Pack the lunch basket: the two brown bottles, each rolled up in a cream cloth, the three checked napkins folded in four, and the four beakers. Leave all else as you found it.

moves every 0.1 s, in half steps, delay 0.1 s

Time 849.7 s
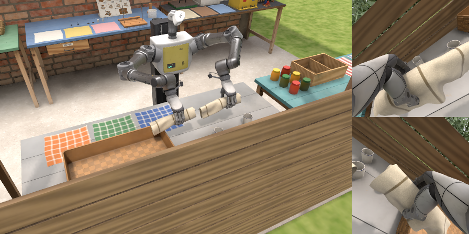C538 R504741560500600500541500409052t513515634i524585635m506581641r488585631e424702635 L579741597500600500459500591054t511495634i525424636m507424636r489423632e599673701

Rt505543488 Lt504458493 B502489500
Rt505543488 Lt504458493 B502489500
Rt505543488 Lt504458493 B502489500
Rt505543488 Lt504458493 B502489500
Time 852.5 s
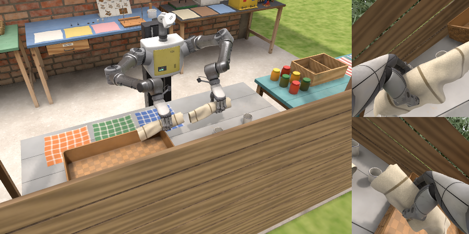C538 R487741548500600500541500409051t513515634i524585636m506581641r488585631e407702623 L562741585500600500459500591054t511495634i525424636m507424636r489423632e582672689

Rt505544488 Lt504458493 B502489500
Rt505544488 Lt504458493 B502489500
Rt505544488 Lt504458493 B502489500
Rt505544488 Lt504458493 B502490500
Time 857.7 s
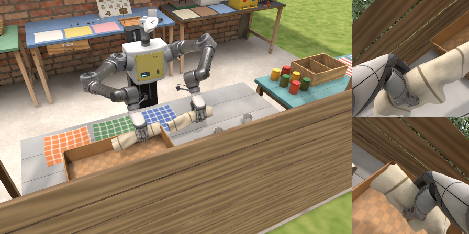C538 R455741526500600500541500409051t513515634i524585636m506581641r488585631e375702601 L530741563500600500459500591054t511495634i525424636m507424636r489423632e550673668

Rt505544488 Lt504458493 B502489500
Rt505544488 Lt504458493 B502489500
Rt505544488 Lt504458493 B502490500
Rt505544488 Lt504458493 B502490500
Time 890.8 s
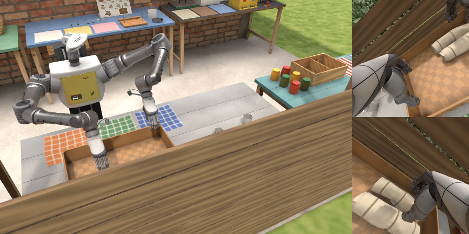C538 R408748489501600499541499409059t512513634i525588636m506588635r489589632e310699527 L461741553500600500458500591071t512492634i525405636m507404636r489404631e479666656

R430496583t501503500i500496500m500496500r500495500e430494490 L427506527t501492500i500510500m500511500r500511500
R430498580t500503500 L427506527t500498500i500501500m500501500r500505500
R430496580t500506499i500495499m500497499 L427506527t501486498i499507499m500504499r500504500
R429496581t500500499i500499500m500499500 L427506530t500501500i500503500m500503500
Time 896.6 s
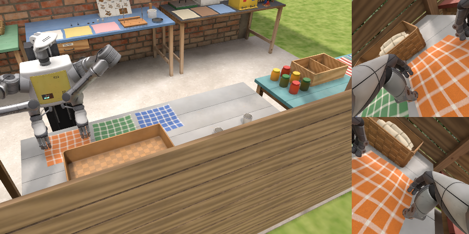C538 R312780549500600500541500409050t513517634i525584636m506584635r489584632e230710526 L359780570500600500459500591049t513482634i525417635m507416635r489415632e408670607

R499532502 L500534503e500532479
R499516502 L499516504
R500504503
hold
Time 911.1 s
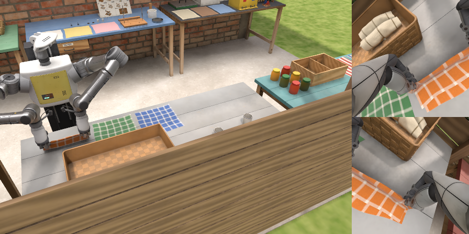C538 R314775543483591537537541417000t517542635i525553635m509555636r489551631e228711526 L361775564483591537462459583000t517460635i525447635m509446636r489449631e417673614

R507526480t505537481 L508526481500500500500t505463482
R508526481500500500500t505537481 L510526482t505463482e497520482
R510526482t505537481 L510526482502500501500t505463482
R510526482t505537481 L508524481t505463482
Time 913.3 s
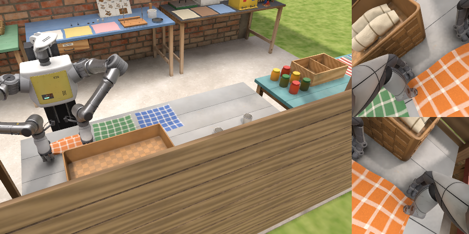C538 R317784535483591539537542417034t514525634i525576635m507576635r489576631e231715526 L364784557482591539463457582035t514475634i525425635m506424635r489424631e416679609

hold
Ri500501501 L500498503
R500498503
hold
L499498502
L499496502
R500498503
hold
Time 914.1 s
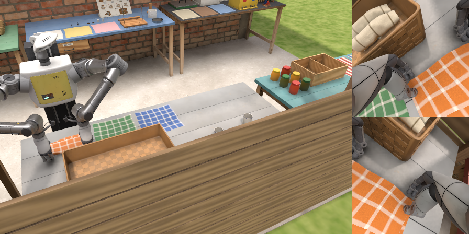C538 R318784535483591539537542417034t514526634i525576636m507576635r489576631e231715526 L364784557482591539463457582034t514474634i525424636m506424635r489424631e416679609

R499496502 L500498500498500499500
R499496502
Ri500499500 L499496502
hold
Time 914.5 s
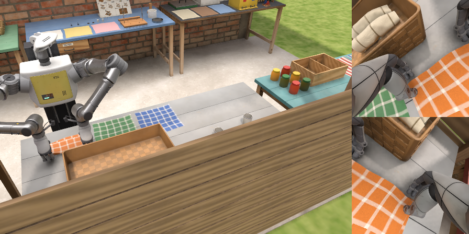C538 R318784535483591539537542417034t514526634i525576636m507576635r489576631e231715526 L364784556483591538462458583034t514474634i525424636m506424635r489424631e416679609

L500498503
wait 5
R499498502
hold
hold
R499496502i500501500 L499496502
R499490502497500500500t499496500i500504500m500504500r500504500 L499482502496500499500t499503500i500497500m500497500r500496500
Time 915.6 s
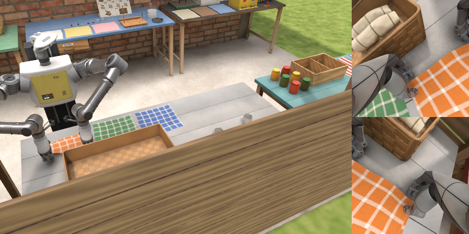C538 R317784535483591539537542417034t514526634i525576636m507576635r489576631e230715526 L364784557483591538462458583034t514474634i525424636m506424635r489424631e416679609

R499482502496500499500t499493500i500507500m500508500r500507500 L499466504493500496500t499507500i500493500m500493500r500493500
R499470504493500496500t499493500i500507500r500507500 L498448506487500494500t499507500i500493500m500493500r500493500
R498464506491500495500 L496438507482502493500
R498460506488500495500 L494436508480508493500e493452530
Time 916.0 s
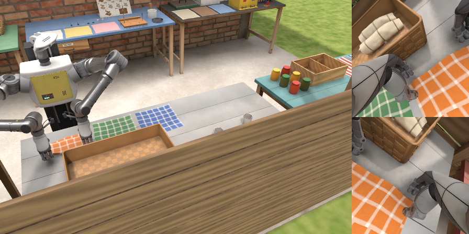C538 R317779536485593534538538416048t513519634i525583636m507583635r489584631e229711526 L364775557486594530461467586048t513481634i525417636m506417635r489416631e416672614

R499462504488500495500 L491444511478518492500
R497462503488500495500 L488458511482524493500
R495462503488500495500 L487470512485528496500
R488464505488500495500 L487478510487532497500
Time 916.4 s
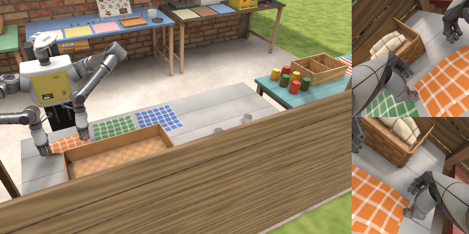C538 R317771536488596526539529413049t513518634i525584636m507584635r489584631e228706527 L362766558494598519474480595049t513482634i525417636m506416635r489416631e416665621

R482468509488500495500 L488480511488532498500
R475470508488500495500 L485484511491532498500
R472472508488500495500 L485486511493532499500
R471474507488500495500 L485488511493534499500
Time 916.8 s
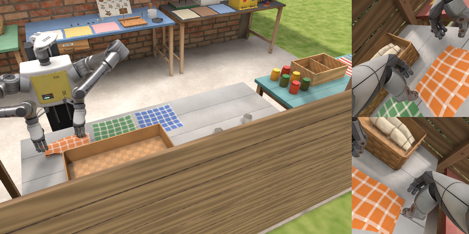C538 R312765537492598518540520411049t513518634i525584636m507584635r489584631e222702529 L360763560499599513497487599049t513482634i525417636m506416635r489416631e419665625

R471476510491500495500 L487490510493534499500
R468478510493500496500 L485492508494534500500e512508510
R467480508491500498500 L484494507496532502500e512510508
R467482508491500498500 L483496504497532503500e512514505
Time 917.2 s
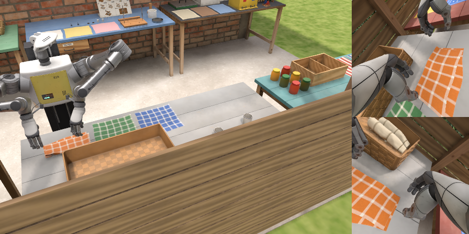C538 R306761538495599511541512409049t513518634i525584636m507584635r489584631e215698531 L357761561502600508521492597049t513482634i525417636m506416635r489416631e421666628

R468482510493500496500 L483496504499534502500
R468482510494500498500 L481496504499534502500
R467484511494498498500 L479496503499534502500
R467484511494498498500 L477496502497534503500
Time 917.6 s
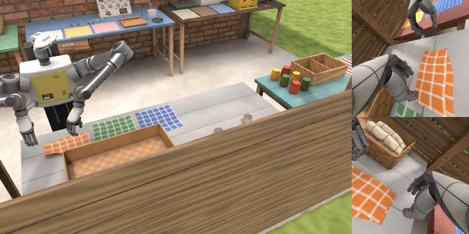C538 R300758539497600506541507409049t513518634i525584636m507584635r489584631e207696535 L353760561503600507544493590049t513482634i525417636m506416635r489416631e424669628

R467486511496500499500 L480498502497532503500
R471488510 L480498502497528503500
R477490509498500499500 L477500502500524503500e520554486
R479492509497500497500 L479500503500522503500e541614485
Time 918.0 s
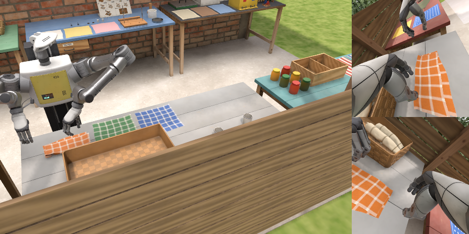C538 R294755541498600504541504409049t513518634i525584636m507584635r489584631e200694539 L349760561503600505562494579049t513482634i525417636m506416635r489416631e427677627

R478492508496500499500 L487500502499518502500e554676485
R475490511497500500500 L500498500e542662491
R477490509497500500500 L506498500e519594496
R485494508
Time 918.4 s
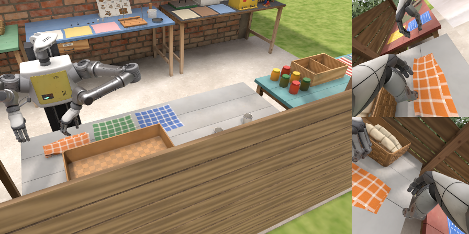C538 R289754542499600501541502409049t513518634i525584636m507584635r489584631e195693542 L348760561502600504568495573049t513482634i525417636m506416635r489416631e435704625

hold
L499500502
hold
hold
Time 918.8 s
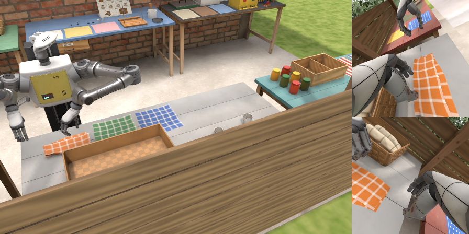C538 R288754542499600501541501409049t513518634i525584636m507584635r489584631e195693542 L348760561503600504568495574049t513482634i525417636m506416635r489416631e435705625

R505498504500508500500 L505492507499494502500
R512500505503516500500 L512488510499488502500
R519502505504524501500 L522482514497482500500
R523504509504530501500 L529480519497480500500
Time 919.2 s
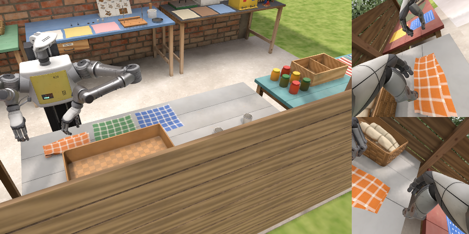C538 R290754543499600503532503405049t513518634i525584636m507584635r489584631e200693539 L350758562502600503562496578049t513482634i525417636m506416635r489416631e436703628

R527506512504532501500 L532478521497478500500
R528506510503534500500 L533478523499476502500
R528506510503534500500 L534478521499476502500
R528508510503534500500 L534480521497476500500
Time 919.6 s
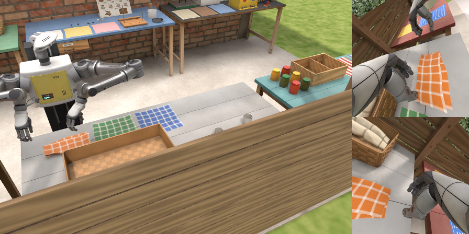C538 R296756545501600506509506401049t513518634i525584636m507584635r489584631e215694532 L357754566500600502548498588049t513482634i525417636m506416635r489416631e439698637

R529508512504532501500e577490484 L535482524498478499500
R531508510504532501500e572476490 L536482525500478500500
R531508510502534501500e576474494 L539482525500476500500
R532510511500534500500e576474496 L541484526497476500500
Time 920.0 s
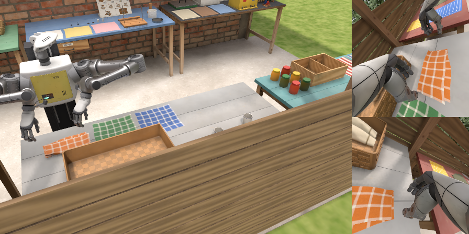C538 R303758547502600508485509402049t513518634i525584636m507584635r489584631e230690530 L365751571500600501533499594049t513482634i525417636m506416635r489416631e441695648

R532510511500532500500e575472501 L541486526498478499500
R531510513502532501500e573474504 L541488526500478500500
R532510511502534501500e570474507 L541488526500476500500
R532510511500534500500e572478511 L542490528500476500500
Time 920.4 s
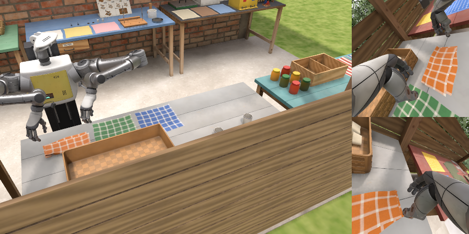C538 R310760549503600508462509408049t513518634i525584636m507584635r489584631e245684531 L374748576500600500517500599049t513482634i525417636m506416635r489416631e443692659

R535508511500532500500e569476514 L544490529500476500500
R535508511499532502500e566476514 L545492530500476500500
R535510511499534502500e563488512 L548492530500476500500
R535510511500534500500e562494513 L548492530501478498500
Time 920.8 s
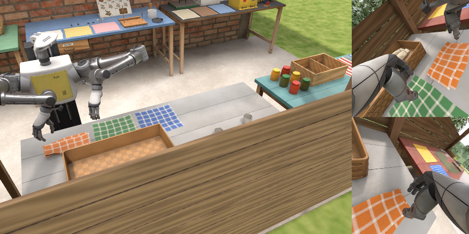C538 R317762551504600507441508420049t513518634i525584636m507584635r489584631e260680534 L384747582499600499499501600049t513482634i525417636m506416635r489416631e442690672

R535510511500534500500e561490518 L549494531501478498500
R537512513500532500500 L551494533500476500500
R538514514499532502500 L554494535498476499500
R538520514499534502500 L556492536500476497500
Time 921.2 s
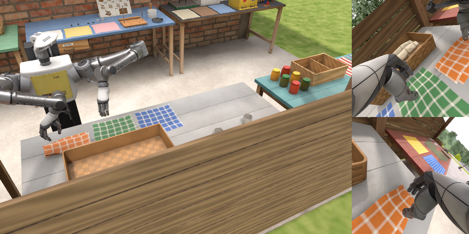C538 R325765553505600505423507436049t513518634i525584636m507584635r489584631e272680536 L395746589499600499483501599049t513482634i525417636m506416635r489416631e440689685

R539526512499534502500 L556494536501478498500
R540536515497532500500 L556496536500478500500
R535558514496524502500 L557496538500478500500
R525576513495516506500 L556496536501478498500
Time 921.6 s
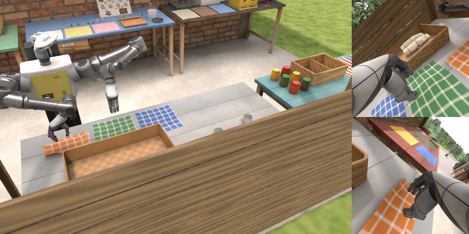C538 R334773556504600503411505455049t513518634i525584636m507584635r489584631e284688538 L407745596500600499467501595049t513482634i525417636m506416635r489416631e436688699

R514572509495510506500 L544496529501482498500
R506552505496504505500 L529498519501488498500
R499526502 L512498510
R497506500500500500500
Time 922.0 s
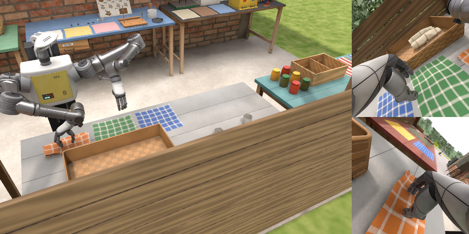C538 R336785557500600500409500459049t513518634i525584636m507584635r489584631e291697540 L414745601500600500459500591049t513482634i525417636m506416635r489416631e433687705

L497498500500500500500
R499498502 L497498500
hold
R499500502
R497502500
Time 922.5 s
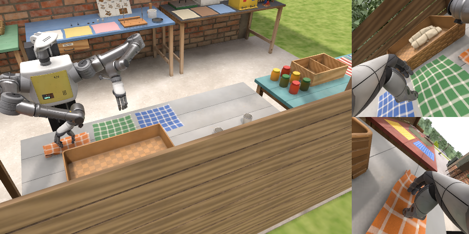C538 R336785557500600500409500459049t513518634i525584636m507584635r489584631e291697540 L414745601500600500459500591049t513482634i525417636m506416635r489416631e433687705

hold
hold
R499502502
hold
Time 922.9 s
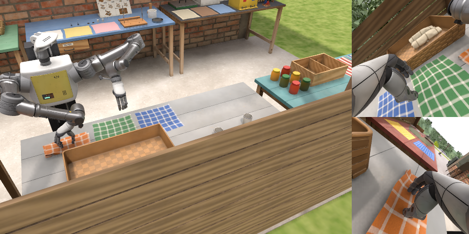C538 R336786557500600500409500459049t513518634i525584636m507584635r489584631e291697540 L414745601500600500459500591049t513482634i525417636m506416635r489416631e433687705

hold
R497500500
hold
R496502502
hold
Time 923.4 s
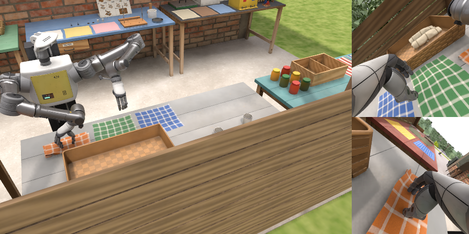C538 R336786557500600500409500459049t513518634i525584636m507584635r489584631e291698540 L414745601500600500459500591049t513482634i525417636m506416635r489416631e433687705

hold
R499500502
R499502502
hold
R497500500
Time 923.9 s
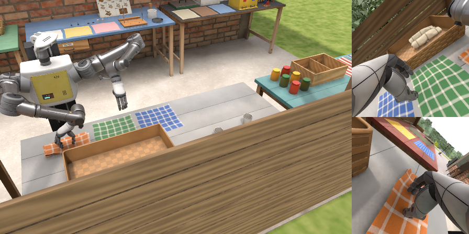C538 R336787557500600500409500459049t513518634i525584636m507584635r489584631e291698540 L414745601500600500459500591049t513482634i525417636m506416635r489416631e433687705

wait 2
Rt501504500i500496500m500497500r500497500
R497502500t501506500i500495500m500495500r500495500
Ri500494500
Rt501504500i500494500m500495500r500495500
Rt501504500i500494500m500495500r500495500
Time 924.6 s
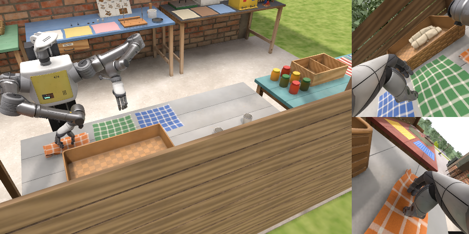C538 R336787557500600500409500459040t514523634i525580636m507579635r489579631e291698540 L414745601500600500459500591049t513482634i525417636m506416635r489416631e434687705

R499504502i500494500m500495500r500495500
Rt501504500i500494499m500495500r500495500
Rt501504500i500493499m500495500r500495500
R499502502i500494500m500495500r500495500
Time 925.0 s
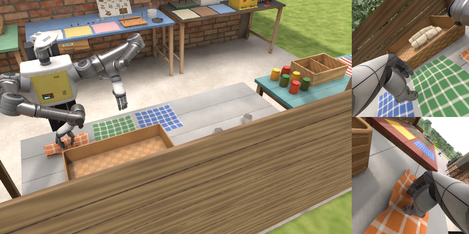C538 R336787557500600500409500459031t515526634i525573635m507572635r489573631e292698540 L414745601500600500459500591049t513482634i525417636m506416635r489416631e434687705

R497502500t501504500i500496500m500495500r500495500
Rt501504500i500496500m500495500r500495500
Rt501505500i500495500m500495500r500495500
Rt501505500i500495500m500495500r500495500
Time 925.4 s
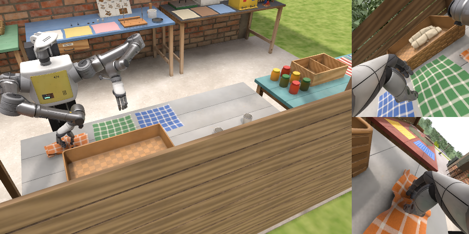C538 R336787557500600500409500459022t515529634i525568635m507566635r489566631e291698540 L414745601500600500459500591049t513482634i525417636m506416635r489416631e434687705

R497504500t501505500i500495500m500495500r500495500
Rt501505500i500494500m500495500r500495500
Rt501506500i500494500m500495500r500495500
Rt501506500i500493500m500495500r500495500
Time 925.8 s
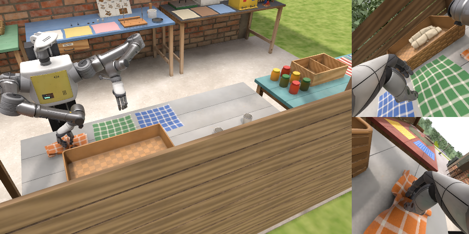C538 R336786557500600500409500459011t516534635i525563636m507560635r489560631e291698540 L414745601500600500459500591049t513482634i525417636m506416635r489416631e434687705

R499502502t501506500i500493499m500495500r500495500
Rt501507500i500492499m500495500r500495500
Rt501507500i499493499m500494500r500495500
R497504500t501505499i499498499m500498499
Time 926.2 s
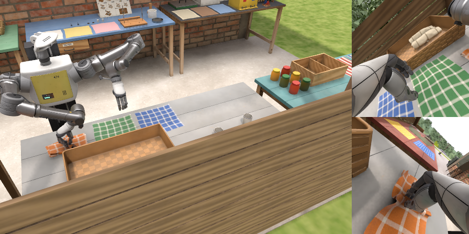C538 R336786557500600500409500459001t516538636i526555636m507555636r489554631e291698540 L414745601500600500459500591049t513482634i525417636m506416635r489416631e434687705

Rt502519494i497491497m499494497
R497504500t504532487i496484493m499490495
Rt505540481i495478490m499487494
Rt505540481
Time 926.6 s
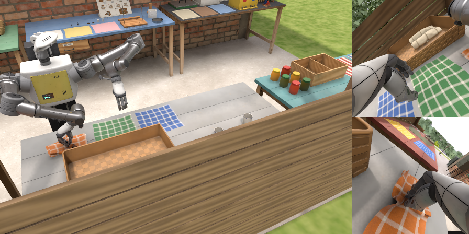C538 R336786557500600500409500459000t516538636i521554635m507553636r489551631e291698540 L414745601500600500459500591049t513482634i525417636m506416635r489416631e434687705

Rt505541481i498479490
Rt506541480
Rt506541480
Rt506541480
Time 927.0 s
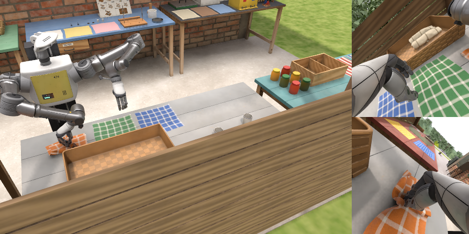C538 R336786557500600500409500459000t516539636i526552635m509553636r489551631e291698540 L414745601500600500459500591049t513482634i525417636m506416635r489416631e434687705

Rt506541480
Rt506541480
Rt506541480
Rt506541480
Rt506541480
Rt506541480
Rt506541480
Rt506541480
Rt506541480
Rt506541480
Rt506541480
Rt506541480
Rt506541480
Rt506541480
Rt506541480
Rt506541480
Rt506541480
Rt506541480
Rt506541480
Rt506541480
Rt506541480
Rt506541480
R499498502t506541480
R497492503t506541480
R496484502t506541480m496487493
R497472500t505541480e499478504
R499466502t505541480e502458513
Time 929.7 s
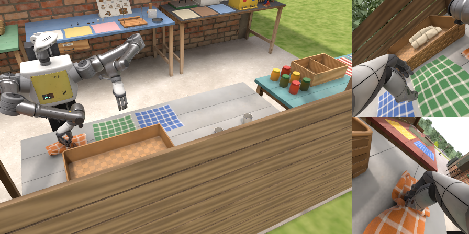C538 R336784557500600500409500459000t517539636i526551635m509553636r489551631e291696540 L414745600500600500459500591049t513482634i525417636m506416635r489416631e433687705

R499466502t505541480e506458515
R497470500t505541480
R497476500t505541480
R497486500t505541480
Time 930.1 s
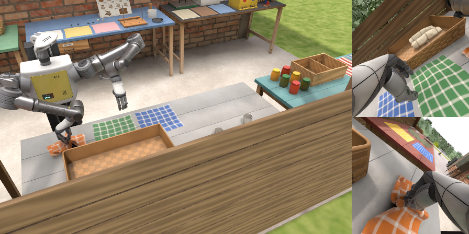C538 R336778557500600500409500459000t517539636i526551635m509553636r489551631e290689542 L414745601500600500459500591049t513482634i525417636m506416635r489416631e433687705

Rt505541480
Rt505541480
Rt505541480
Rt505541480
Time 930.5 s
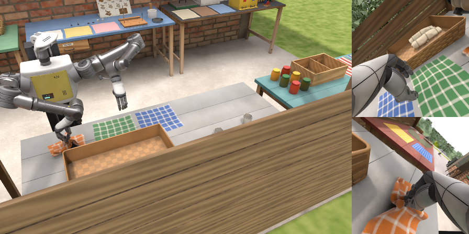C538 R336777557500600500409500459000t517539636i526551635m509553636r489551631e290688542 L414745601500600500459500591049t513482634i525417636m506416635r489416631e433687705

Rt505541480
Rt505541480
R496498502t505541480
Rt505541480
R497498500t505541480
Rt505541480
Rt505541480
Rt505541480
R497496500t505541480
R497486500t505541480
R496472502500500497500t505541480
R496458502501500496500t505541480
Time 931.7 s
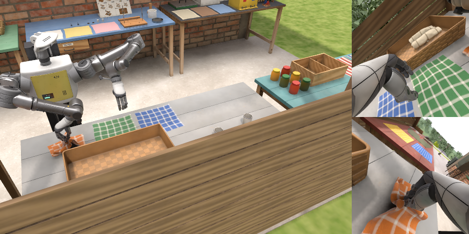C538 R336775557500600500409500459000t517539636i526551635m509553636r489551631e289687542 L414745600500600500459500591049t513482634i525417636m506416635r489416631e433687705

R497446500502500494500t505541480
R497442500502500494500t505541480
R497442500502500494500t505541480
R497442500t505541480e481452513
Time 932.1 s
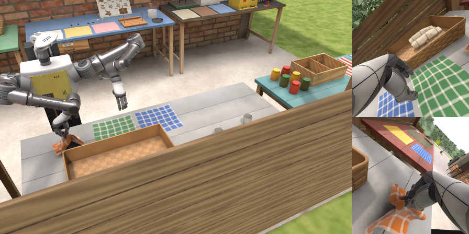C538 R336765557504600501409504459000t517539636i526551635m509553636r489551631e284680542 L414745601500600500459500591049t513482634i525417636m506416635r489416631e433687705

R497440500504500495500t505541480e483442520
R498440499502500494500t505541480e480448517
R497442497502500494500t505541480
R497442495502500494500t505541480
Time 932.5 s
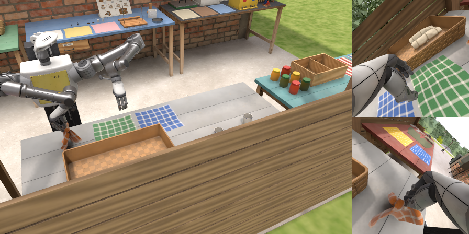C538 R336753556508600503409508459000t517539636i526551635m509553636r489551631e280669545 L414745601500600500459500591049t513482634i525417636m506416635r489416631e433687705

R500442494502500494500t505541480
R501442493502500494500t505541480
R500442494504500493500t505541480e480466514
R499442492504500493500t505541480e478454523
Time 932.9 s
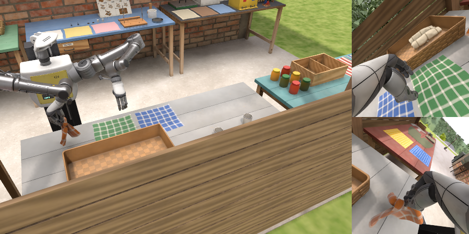C538 R336741555512599505410513459000t517539636i526551635m509553636r489551631e274664546 L414745600500600500459500591049t513482634i525417636m506416635r489416631e433687705

R499442492504500493500t505541480e480462520
R501442490504500493500t505541480e481476510
R501446490502500494500t505541480
R499456492502500494500t505541480
